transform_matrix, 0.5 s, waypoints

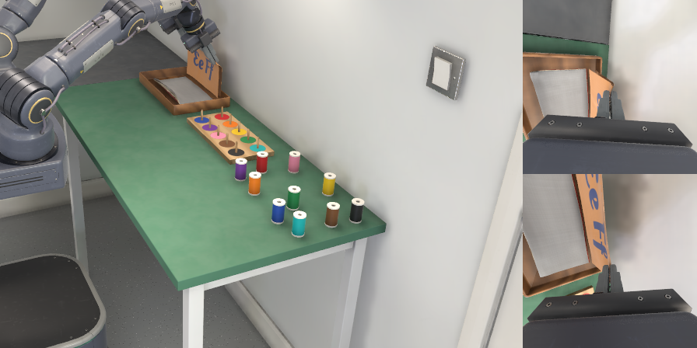R 702 114 927, 50 0 -87, 87 0 50, 2. L 702 313 928, 50 0 -87, 87 0 50, 2. Base. Camera -158 -1697 1617, 44 76 -48, 88 -48 6
right matrix: -0.004 0.867 0.498 0.702 1.000 0.005 -0.001 0.114 -0.003 0.498 -0.867 0.927; gripper: 0.002
left matrix: 0.002 0.867 0.499 0.702 1.000 -0.002 -0.001 0.313 0.000 0.499 -0.867 0.928; gripper: 0.002
base: 0.000 0.000 0.000

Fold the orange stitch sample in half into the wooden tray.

right matrix: -0.003 0.867 0.498 0.701 1.000 0.005 -0.002 0.112 -0.004 0.498 -0.867 0.927
left matrix: 0.002 0.866 0.499 0.701 1.000 -0.002 -0.001 0.311 0.000 0.499 -0.866 0.928
